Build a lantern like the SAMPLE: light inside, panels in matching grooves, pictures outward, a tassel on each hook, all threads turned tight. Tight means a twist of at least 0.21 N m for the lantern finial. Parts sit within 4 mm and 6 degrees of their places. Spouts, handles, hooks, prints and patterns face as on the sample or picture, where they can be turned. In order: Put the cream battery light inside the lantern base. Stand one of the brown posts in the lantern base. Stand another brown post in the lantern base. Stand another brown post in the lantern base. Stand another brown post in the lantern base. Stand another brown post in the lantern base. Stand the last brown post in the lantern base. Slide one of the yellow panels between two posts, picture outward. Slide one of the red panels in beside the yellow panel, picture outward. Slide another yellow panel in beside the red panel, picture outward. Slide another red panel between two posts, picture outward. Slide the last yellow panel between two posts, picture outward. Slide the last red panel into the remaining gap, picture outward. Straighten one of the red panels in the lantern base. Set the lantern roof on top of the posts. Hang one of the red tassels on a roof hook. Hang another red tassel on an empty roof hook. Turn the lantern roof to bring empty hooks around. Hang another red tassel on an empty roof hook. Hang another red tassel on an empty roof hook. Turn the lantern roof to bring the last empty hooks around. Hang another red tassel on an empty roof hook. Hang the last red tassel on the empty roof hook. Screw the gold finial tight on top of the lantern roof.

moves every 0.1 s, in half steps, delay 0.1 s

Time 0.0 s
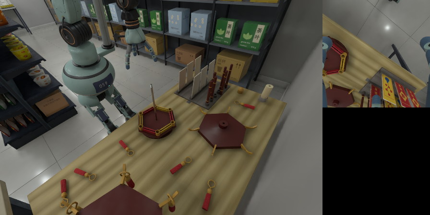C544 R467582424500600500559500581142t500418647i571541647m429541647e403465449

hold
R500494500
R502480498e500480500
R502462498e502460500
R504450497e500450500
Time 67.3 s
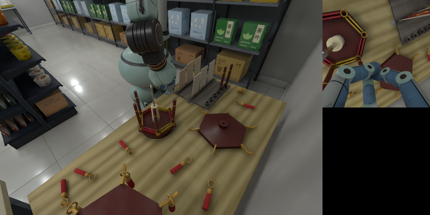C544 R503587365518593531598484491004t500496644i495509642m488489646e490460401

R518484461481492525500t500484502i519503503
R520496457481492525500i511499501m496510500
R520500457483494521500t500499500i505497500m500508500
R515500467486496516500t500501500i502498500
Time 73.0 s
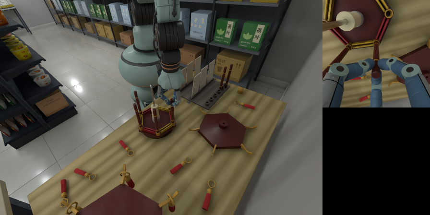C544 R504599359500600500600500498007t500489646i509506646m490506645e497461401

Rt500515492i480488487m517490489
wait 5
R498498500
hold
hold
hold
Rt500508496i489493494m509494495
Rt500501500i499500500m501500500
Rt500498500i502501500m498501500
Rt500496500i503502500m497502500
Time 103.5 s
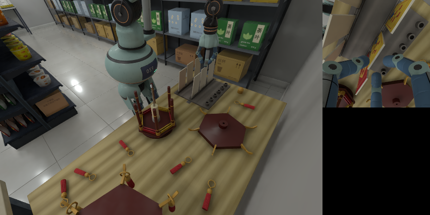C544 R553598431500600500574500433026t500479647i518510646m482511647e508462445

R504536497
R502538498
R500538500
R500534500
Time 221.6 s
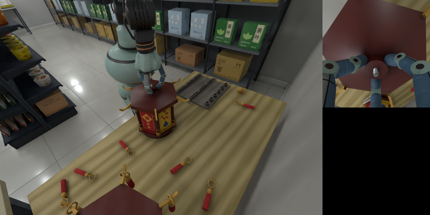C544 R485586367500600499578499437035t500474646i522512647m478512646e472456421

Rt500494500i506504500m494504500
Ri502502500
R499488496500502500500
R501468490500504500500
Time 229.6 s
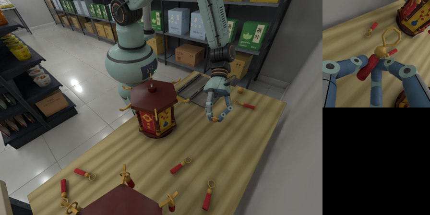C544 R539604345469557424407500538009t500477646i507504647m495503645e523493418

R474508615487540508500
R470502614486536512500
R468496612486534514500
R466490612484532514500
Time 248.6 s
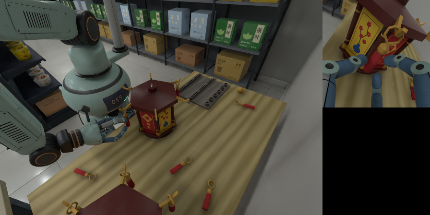C544 R454609342577527558561499421045t500468647i526515646m476515646e412506312

Rm494502501
hold
R497498496
R484492484
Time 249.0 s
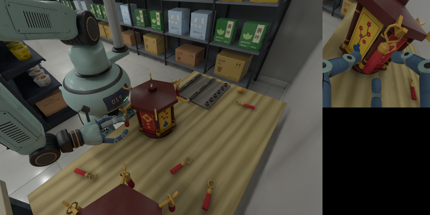C544 R453609342577527558561499421054t500465647i530518647m470517647e412506312

R470484472496496501500
R474472472490488503500
R493458479481480507500
R516440486467468511500
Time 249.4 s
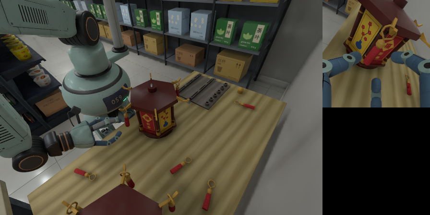C544 R449603337571534562567495426054t500465647i530518647m470517647e412497316

R531424491458458514500
R540414496450452516500
R543414504445448512500
R543426518449446510500
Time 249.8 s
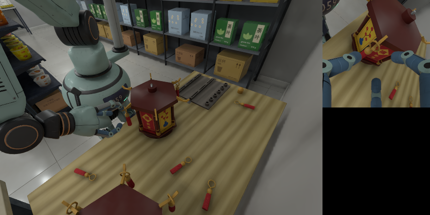C544 R456586336543564564589481459054t500465647i530518647m470517647e429469336

R545442532451442509500
R545462542457438508500
R542478550460434506500
R540490553462434504500
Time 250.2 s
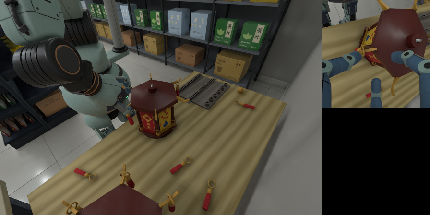C544 R464578344511586550598481510054t500465647i530518647m470517647e440454361

R540496555464432501500
R540496555465434497500
R544492552467434493500
R546488552468432489500
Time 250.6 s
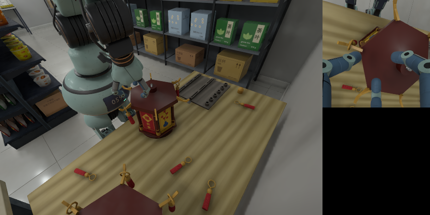C544 R473577355493597525578490561054t500465647i530518647m470517647e441448379

R544488552470434486500
R542486550475442483500
R535488543482452485500
R522502529488468490500
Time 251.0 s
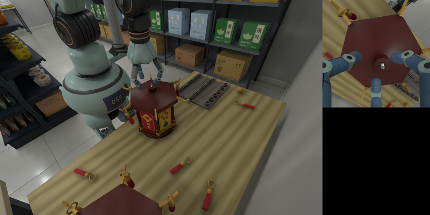C544 R482574365497600502543499590054t500465647i530518647m470517647e436445390

R512516514495484495500
R505514505
hold
hold
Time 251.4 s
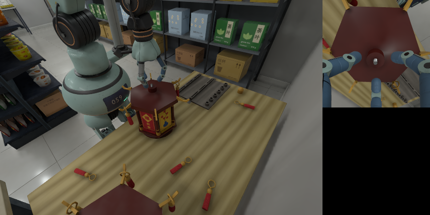C544 R484576367500600500536500593054t500465647i530518647m470517647e437445390

hold
hold
hold
hold
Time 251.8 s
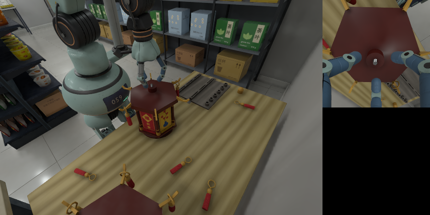C544 R484576367500600500536500593054t500465647i530518647m470517647e437445390

hold
hold
hold
R490504485507514505500t500510500i496497500m505497500
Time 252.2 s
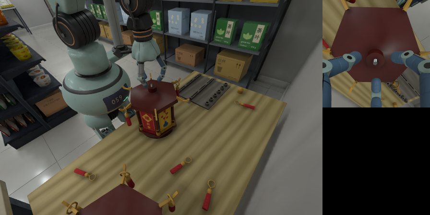C544 R484576367500600500536500593054t500465647i530518647m470517647e437445390

R476506471512530512500
R464508459521544517500t500505500i495497500m505497500
R457508454527554518500t500503500i495497500m505497500
R457504452531560518500i495497500
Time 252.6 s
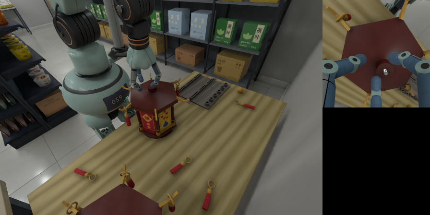C544 R476578359491598517564493577041t500473647i525515647m475514647e442447383

R457500454533560517500t500503499i497498499m503498499
R459498455536560513500t500507498i493496497m508496497
R463494457537560507500t500501500i499499500m501500500
R467490452539560502500t500499501i500500501
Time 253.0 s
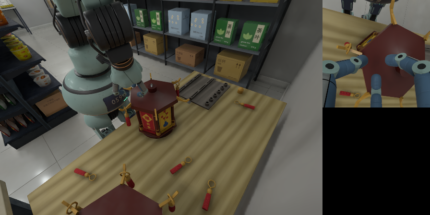C544 R468577351497589546592484537028t500478645i520511645m481511645e443452367

R466488448540560500500
R468494448540556496500
R466506448543556492500
R465526455547552489500
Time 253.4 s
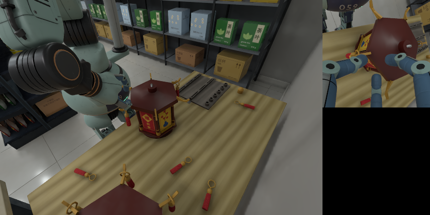C544 R461575340525570567597477488034t500476647i522512647m479513647e436461348

R462546461551548488500
R464568477553544488500
R464588491557542488500
R464596501557542486500
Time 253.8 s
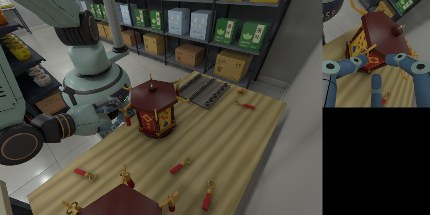C544 R454588335555536575583483447034t500476647i522512647m479513647e424486321

R465596509552542484500
R472584514544536483500
R480564517534528487500
R494540517521518493500
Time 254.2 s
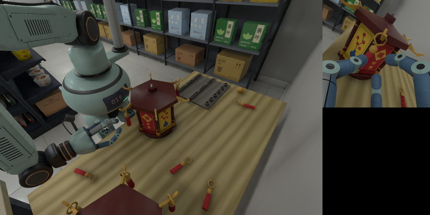C544 R448605336577503564564497423034t500476647i522512647m479513647e408517309

R507520517510510497500
R510506511
hold
hold
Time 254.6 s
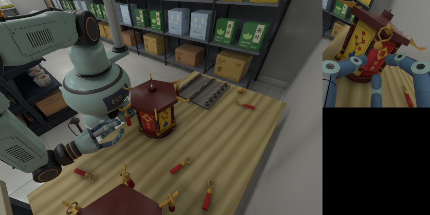C544 R450608339579499561561500421034t500476647i522512647m479513647e407522309

hold
R512508510
R523516521
R528514524
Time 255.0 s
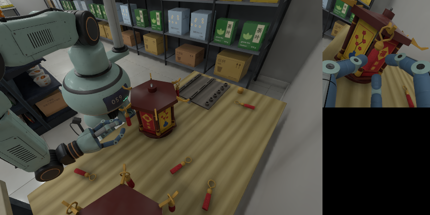C544 R452610341579499561561499421034t500476647i522512647m479513647e409523308

R526508523500498502500
R523504519
R521502517
R514500510
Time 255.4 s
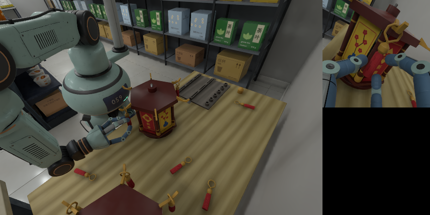C544 R457611345579500562562500421034t500476647i522512647m479513647e414524308

hold
hold
hold
Rt500506500i495497500m505497500
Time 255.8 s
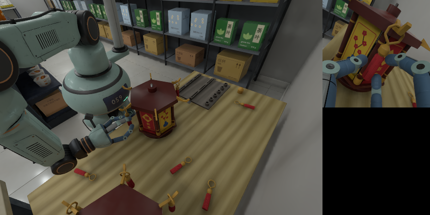C544 R458611346579500562562500421034t500476647i522512647m479513647e414524308

hold
Rt500506500
Rt500506500i495497500m505497500
Rt500501500i499500500m505497500
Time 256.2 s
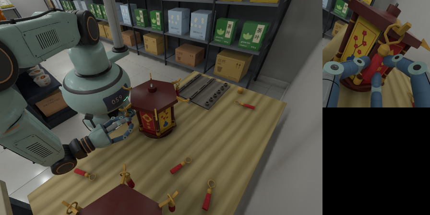C544 R458611346579500562562500421024t500481647i518510647m483511647e414524308

Rt500500499m506496499
Rm507495499
Rm507495499
hold
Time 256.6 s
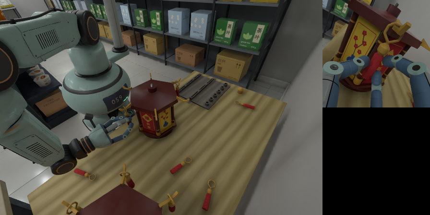C544 R458611346579500562562500421022t500479647i517510647m486509649e414524308

Rm508495498
Rm509494498
hold
Ri498499499m506496497
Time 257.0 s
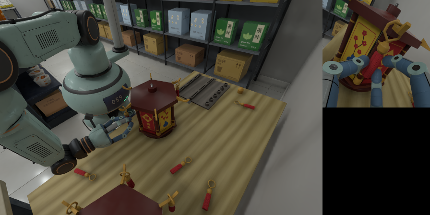C544 R458611346579500562562500421021t500479647i517510647m488508650e414524308

Rt500506498i494496497m509494494
Rt500509496i490494495m513492491
Rt500511495i489494494m515490490
Ri492495496
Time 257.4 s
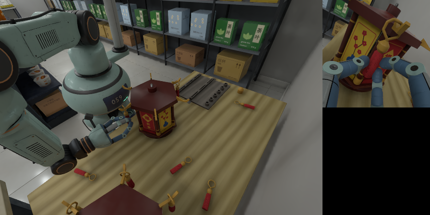C544 R458611346579500562562500421014t500480647i511507644m492508647e414524308

Rt500510496i494496497m512489492
hold
hold
R502500500507494505500
R504502499511490508500
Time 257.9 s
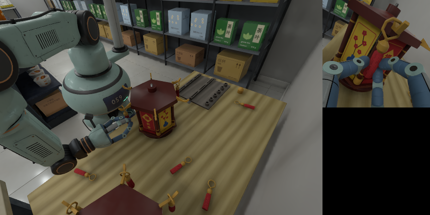C544 R458611346578500563563503422014t500480647i511506644m492508647e415524308

R504504497509492507500
R500504500i495497498m511488493
hold
hold
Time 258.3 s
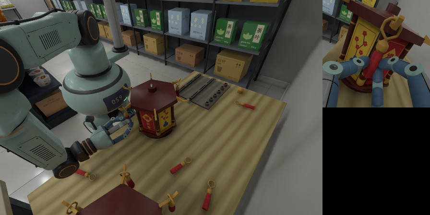C544 R458611346575500566565508425014t500480647i511506644m492508648e417525307

hold
R502504500500504500500
R504506497500508500500m510487492
hold
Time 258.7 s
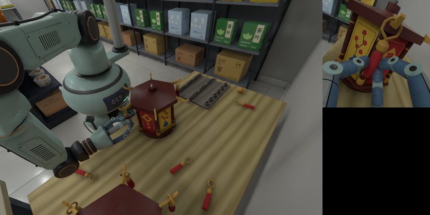C544 R459612345577500563563508423014t500480647i511506645m492508648e416526307

hold
Rt500508497i496498498m508491494
Rt500503499i499499499m503497498
Rt500499500i501501500m499501500
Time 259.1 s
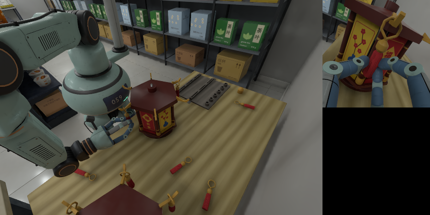C544 R459612345578500563563508423014t500479647i511506644m492508648e416526307

Rt500497500i503502500m497502500
Rt500495500i505503501m495502500
Rt500484499i516509501m477511498
Rt500485499i516509502m478510499
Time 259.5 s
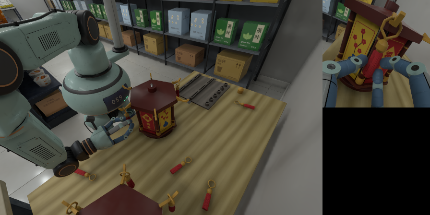C544 R459612345578500563563508423027t500472647i517510645m486511648e416526307

Rt500492499m484507499
Ri507504501
Rt500502500
R498500498
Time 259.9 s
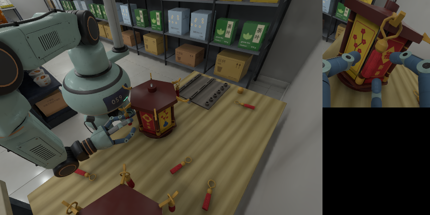C544 R459612345578500563563508423054t500464646i529517647m470518647e416526307

R484500486
R470498472498498500500
R475490469490490503500
R492480475483482507500
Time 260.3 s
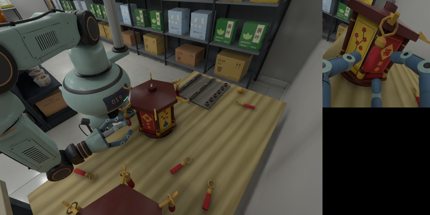C544 R454611341576502565565506424054t500465646i530517647m470518647e413523308

R516464484471470510500
R533452489461460512500
R543442490453454511500
R547436491449452510500
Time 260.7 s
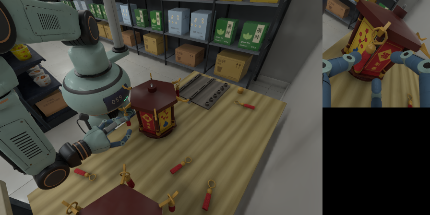C544 R459602338554529579584493445054t500465646i530517647m470518647e428501314

R550434495447452508500
R550432499444452506500
R548438509448452504500
R546444522450450501500
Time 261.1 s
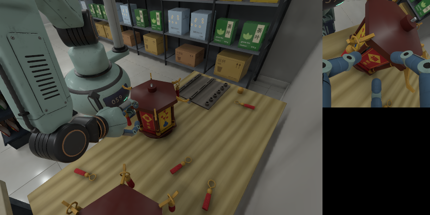C544 R469589338523563574597483485054t500465646i530517647m470518647e444475334

R540454537452448501500
R531464548453446499500
R527474557455442497500
R521480562459442496500
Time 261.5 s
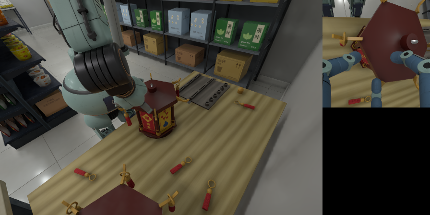C544 R476581347497587550594485532054t500465646i530517647m470518647e450458360

R519482560460442492500
R518482556462442487500
R519478558463440483500
R518478556467442481500
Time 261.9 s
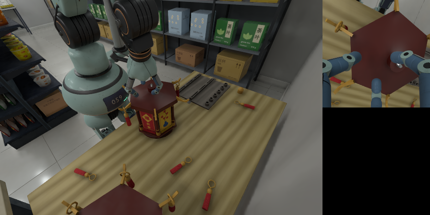C544 R480578359490598518569494573054t500465646i530517647m470518647e444448381

R519480550473450480500
R516488538481462483500
R510502525488474490500
R504514512495488495500
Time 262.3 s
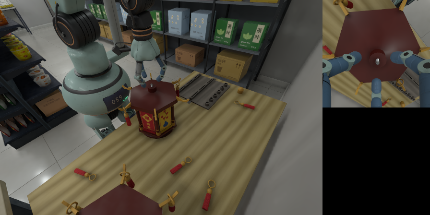C544 R484575367499600500543500590054t500465646i530517647m470518647e436445391

R503512504
hold
R500502500500500500500
hold
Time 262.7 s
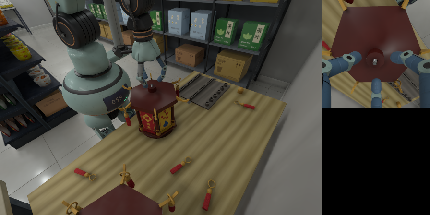C544 R484577367500600499541500591054t500465646i530517647m470518647e437445390

hold
R502516498
R506532497
R506538497
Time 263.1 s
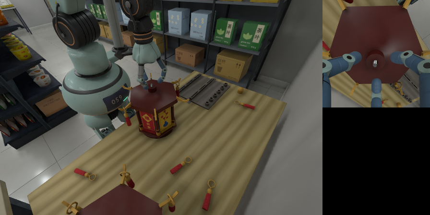C544 R485580367500600500541500591054t500465646i530517647m470518647e441446389

R502534500
R498520500
hold
R500500500500500500500
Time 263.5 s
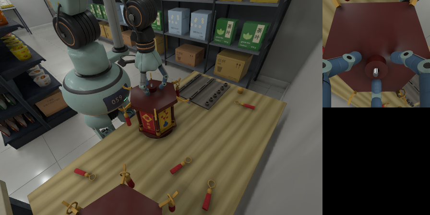C544 R485585367500600500541500591054t500465646i530517647m470518647e445447386

hold
Rt500504500i496497500m504497500
hold
Rt500504500i496497500m504497500
Rt500504500i495498500m504497500
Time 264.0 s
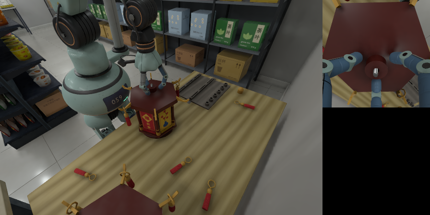C544 R485585367500600500541500591047t500468646i527515647m473516647e445448386

Rt500504500i495498500m504498500
Rt500504500i495498500m504498500
Rt500504500i496497500m504498500
Rt500504500i496497500m504498500
